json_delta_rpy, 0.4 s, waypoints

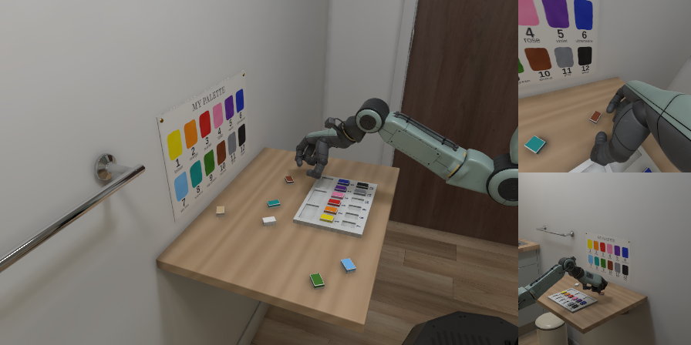R 630 -131 847, 39 25 -88, 53 -85 -1, 29, tips 22 23 129, 22 89 130, 8 53 90, -14 49 79. Base. Camera 531 823 1375, 21 -85 -48, -98 -22 -3

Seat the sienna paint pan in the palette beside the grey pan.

{"arm": {"position": {"x": 45.2, "y": -11.6, "z": -22.5}, "rotation": {"roll": -0.5, "pitch": 0.0, "yaw": -13.5}, "thumb": {"thumb_x": -0.3, "thumb_y": -0.8, "thumb_z": 0.5}, "index": {"index_x": 0.0, "index_y": 0.4, "index_z": -0.2}, "middle": {"middle_x": -0.1, "middle_y": 0.0, "middle_z": 0.2}, "ring": {"ring_x": 0.0, "ring_y": -0.2, "ring_z": -0.5}}, "base": {"forward": 0.1, "left": 0.0, "turn_left": 0.0}}
